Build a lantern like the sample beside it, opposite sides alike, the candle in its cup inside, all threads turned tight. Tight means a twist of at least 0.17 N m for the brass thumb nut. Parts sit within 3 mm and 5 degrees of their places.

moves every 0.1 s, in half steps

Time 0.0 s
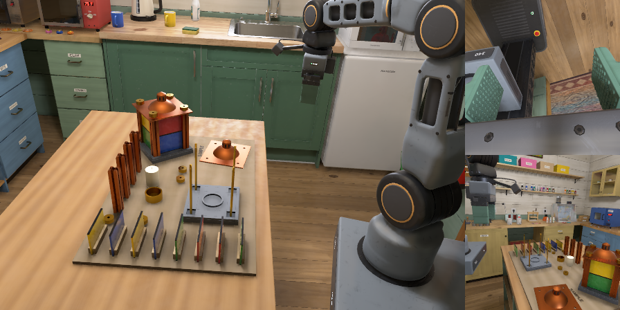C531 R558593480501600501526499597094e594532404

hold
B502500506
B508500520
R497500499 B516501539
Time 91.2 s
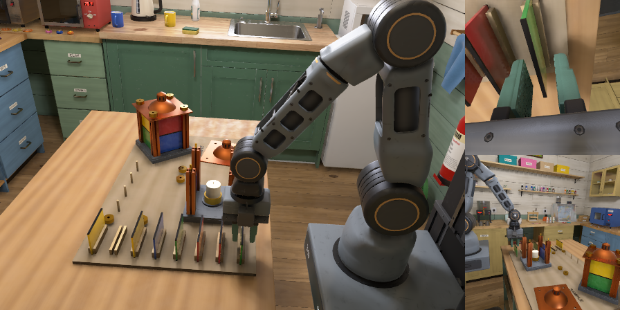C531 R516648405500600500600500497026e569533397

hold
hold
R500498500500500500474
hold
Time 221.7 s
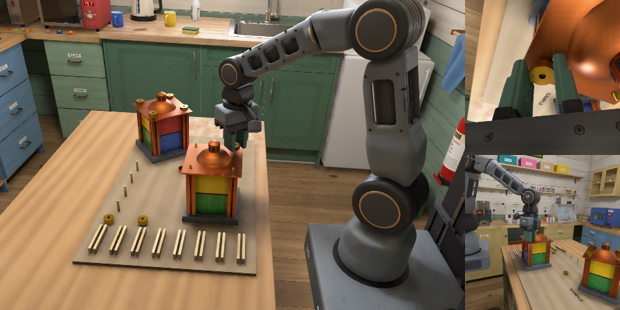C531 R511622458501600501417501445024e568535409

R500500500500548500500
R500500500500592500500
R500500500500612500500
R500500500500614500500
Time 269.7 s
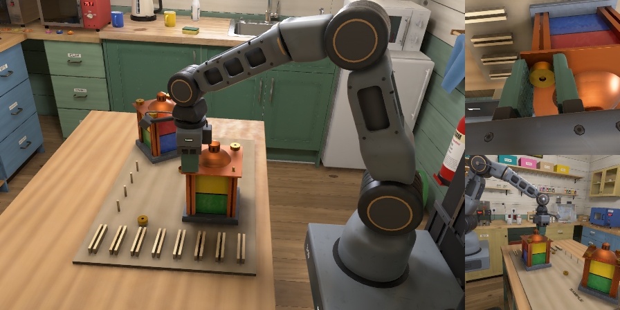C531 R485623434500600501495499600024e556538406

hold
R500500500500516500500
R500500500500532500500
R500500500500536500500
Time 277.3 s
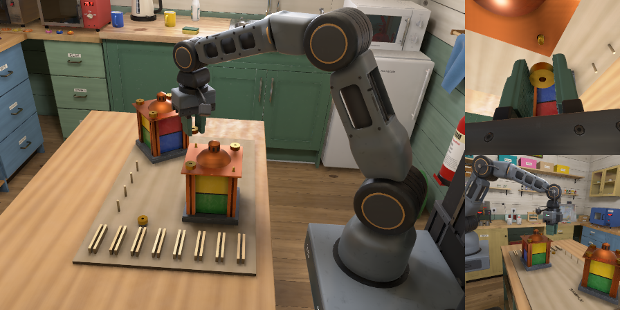C531 R485615462500600502417501445023e552542417

R509494478500470500500
hold
hold
hold
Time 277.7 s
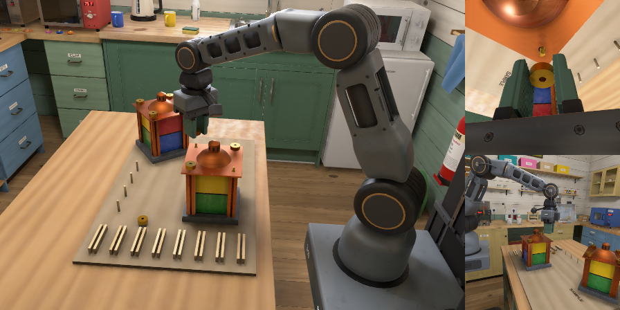C531 R486614459500600502425501434023e554541415

R502516499
R500532500
R500530500
R500518500
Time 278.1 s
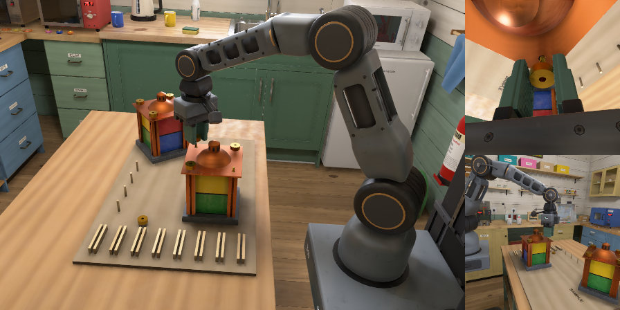C531 R486619459500600501425501434023e553541415

R500514500
R500512500
R500508500
hold
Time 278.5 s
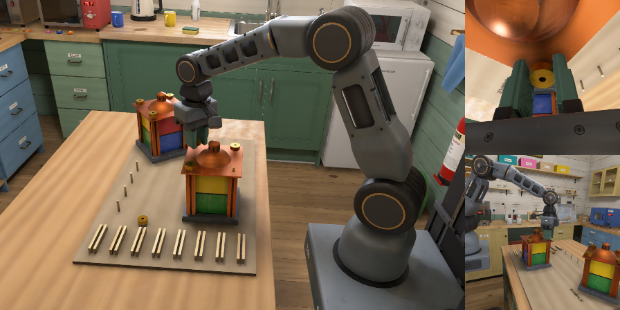C531 R486621459500600502425501434023e552542416

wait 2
R500500500
R500502500
hold
R500502500500508500500
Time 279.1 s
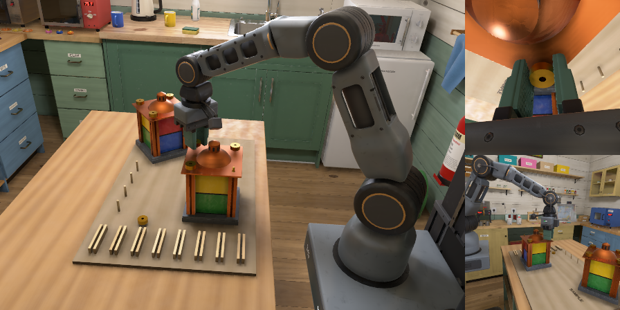C531 R486622459500600501425501434023e552542416

R500500500500548500500
R500500500498592501500
R500500500498610501500
R500500500500614500500
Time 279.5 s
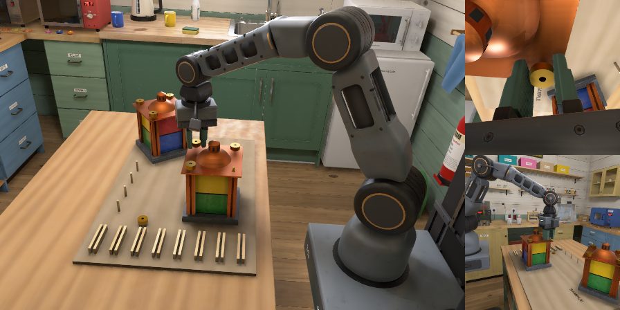C531 R486622459500600501401500485023e552542416

R500500500500616500500
R500500500498616501500
R500500500500616500500
R500500500500614500500
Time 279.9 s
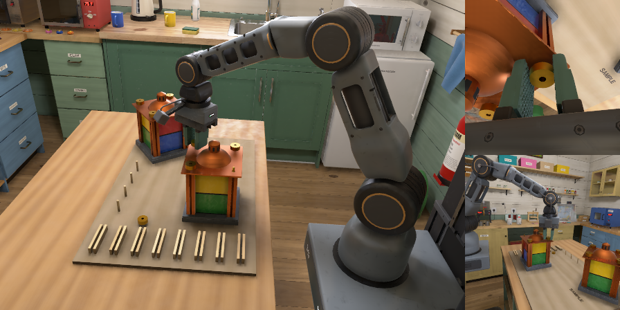C531 R486622459500600501426499567023e552542416

R500500500500616500500
R500500500500616500500
R500500500500614500500
R500500500500614500500
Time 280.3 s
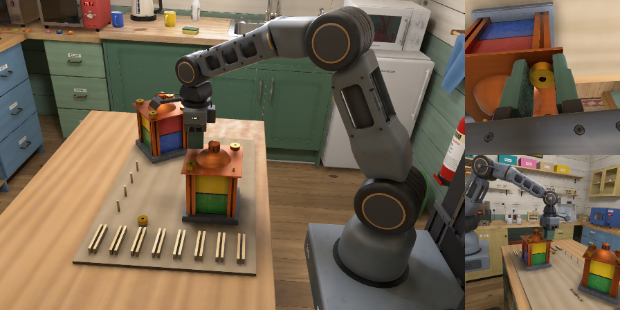C531 R486622459500600501505499600023e552542416

R500500500500616500500
R500500500500616500500
R500500500500614500500
R500500500501614502500
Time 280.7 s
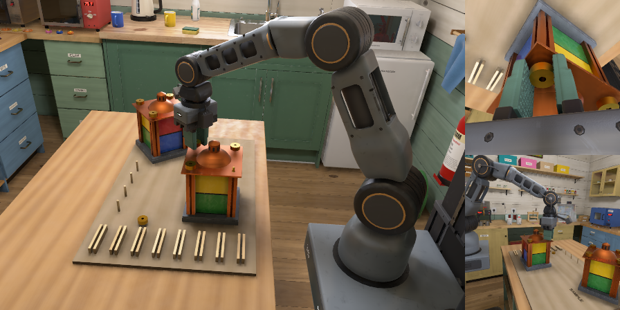C531 R486622459500600501580499560023e552542416

R500500500501616502500
R500500500500618500500
R500500500500616500500
R500500500500616500500
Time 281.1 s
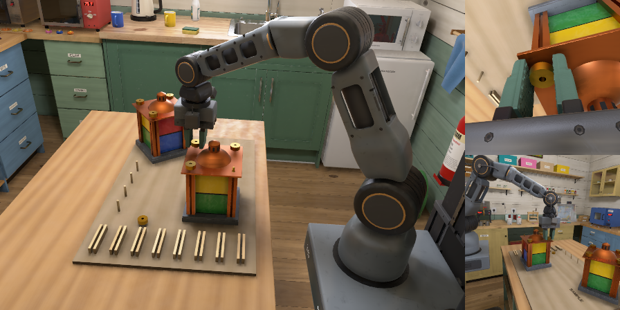C531 R486622459500600501597500476023e552542416

R500500500501616502500
R500500500501614502500
R500500500500614500500
R500500500501616502500
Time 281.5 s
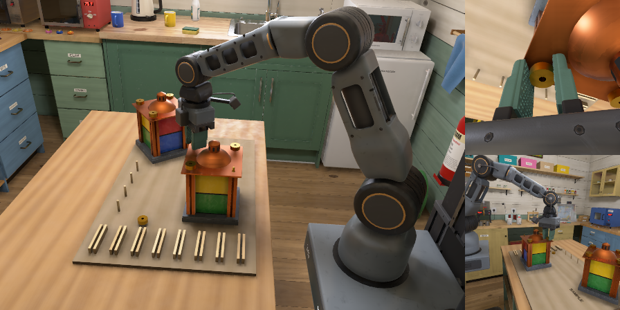C531 R486622459500600501543501410023e552542416

R500500500501614502500
R500500500500608500500
R500500500500568500500
hold
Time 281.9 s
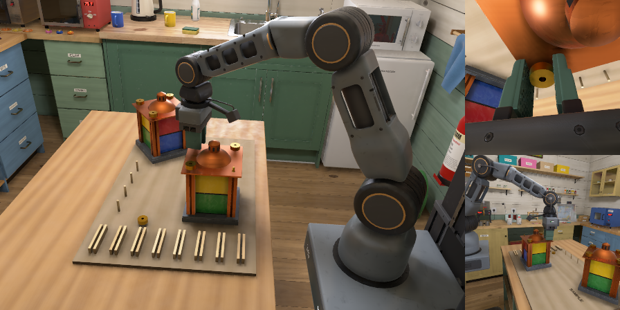C531 R486622459500600501473501404023e552542416

R500500500500504500500
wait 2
R500500500500500500510
R500500500500500500505
hold
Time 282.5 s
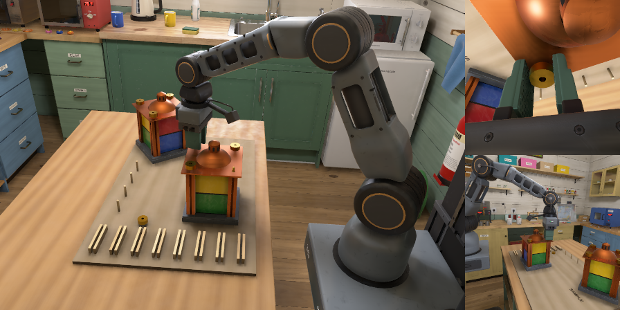C531 R486622459500600501472501404023e552542416

hold
hold
hold
R500500500500492500500
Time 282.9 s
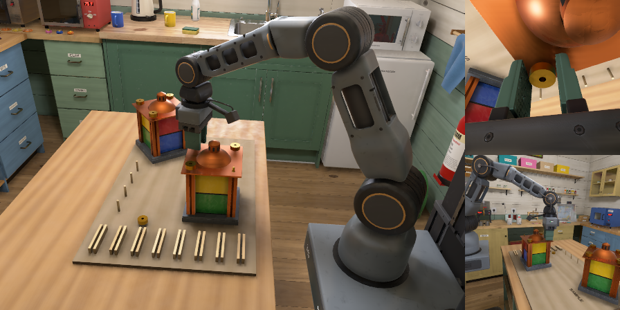C531 R486622459500600501472501404028e552542416

R500500500500452500500
R500500500500408500500
R500498500500386500500
R500498500500384500500
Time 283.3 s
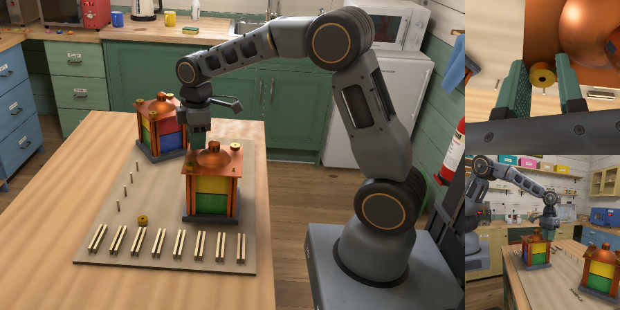C531 R486622459500600501539501408028e552542416

R500500500500384500500
R500500500500384500500
R500500500500384500500
R500500500500384500500
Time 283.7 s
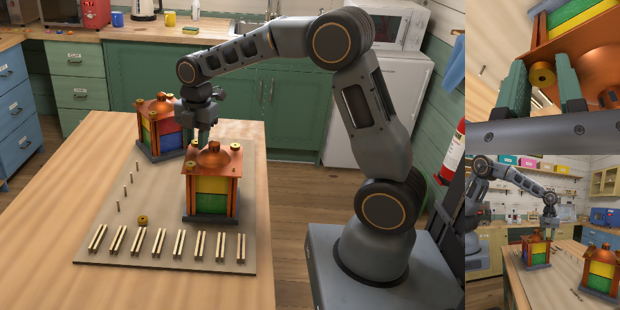C531 R486622459499600501596501472028e552542416

R500500500500384500500
R500500500500386500500
R500500500500386500500
R500500500502384499500
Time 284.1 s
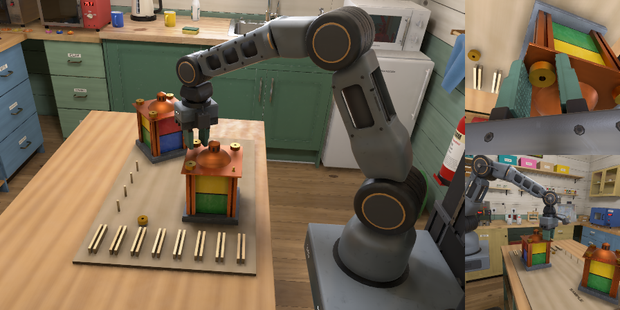C531 R486622459499600501583500556028e552542416

R500500500502386499500
R500500500500384500500
R500500500499384498500
R500500500500384500500
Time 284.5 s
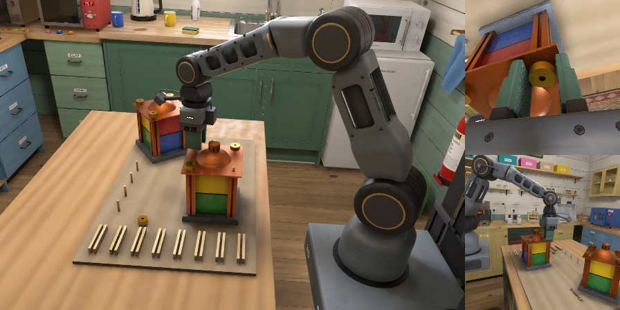C531 R486622459500600501509499600028e552542416

R500500500500386500500
R500500500502386499500
R500500500502382499500
R500500500500384500500
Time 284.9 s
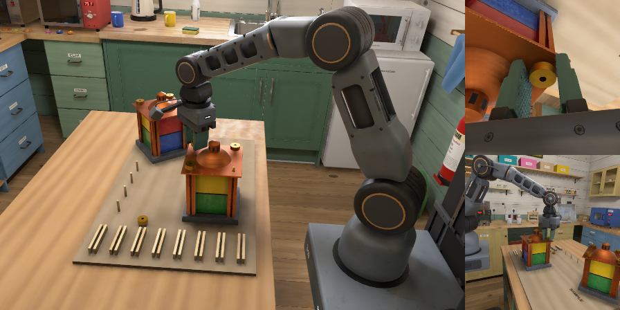C531 R486622459500600501429499570028e552542416

R500500500500384500500
R500500500500386500500
R500500500500386500500
R500500500500384500500
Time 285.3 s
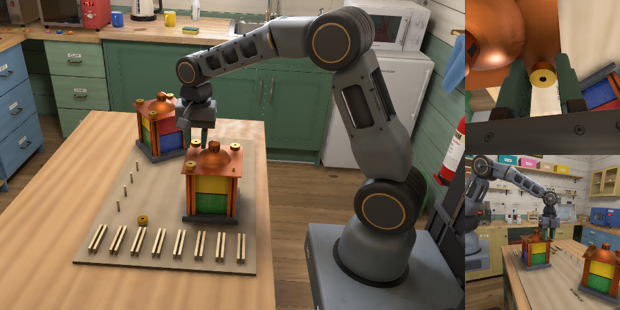C531 R486622459500600501400500490028e552542416

R500500500500386500500
R500500500500392500472
R500500500500432500500
R500500500500476500500
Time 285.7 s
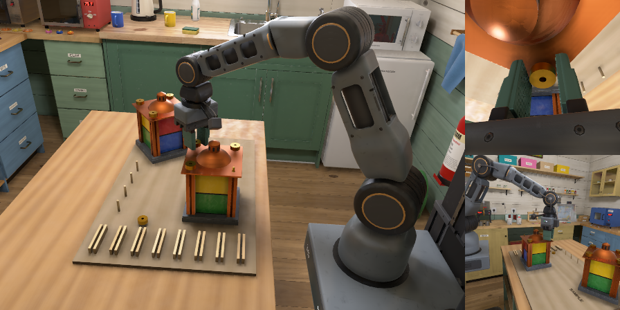C531 R486622459500600501425500434028e552542416

hold
hold
hold
R500498500500508500500
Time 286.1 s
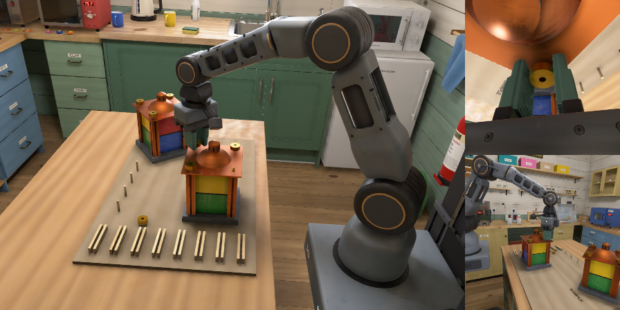C531 R486622459500600501425500434023e552542416

R500498500500550500500
R500500500500594500500
R500500500500612500500
R500498500500616500500
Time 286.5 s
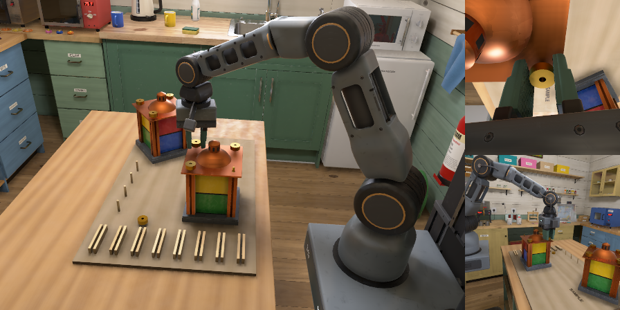C531 R486622459500600501400500497023e552542416

R500498500500616500500
R500498500500614500500
R500500500500614500500
R500500500500616500500
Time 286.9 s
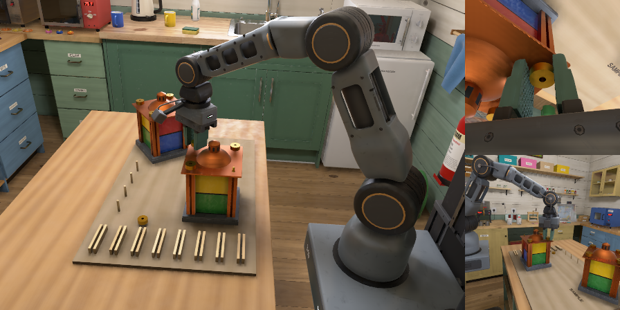C531 R486622459500600501433499575023e552542416

R500498500500616500500
R500498500500618500500
R500498500500616500500
R500498500500614500500
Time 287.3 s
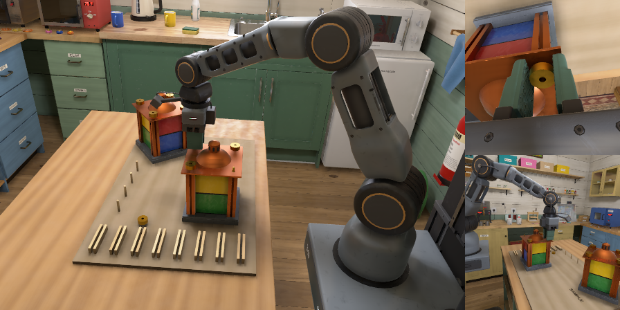C531 R486622459500600501515499599023e552542416

R500500500500616500500
R500500500500616500500
R500498500500616500500
R500498500501618502500
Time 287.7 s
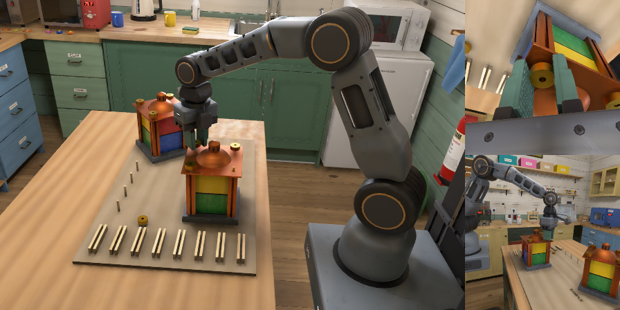C531 R486622459500600501586499550023e552542416

R500498500501614502500
R500498500500614500500
R500498500500616500500
R500500500501616502500
